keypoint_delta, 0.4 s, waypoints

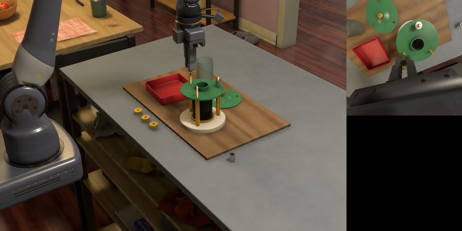R 22 661 1357, 0 100 -1, 37 -1 -93, 14. Base. Camera 842, -2 52 85, 100 4 0

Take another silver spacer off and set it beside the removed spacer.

R537500445507500487493500512 B500500500
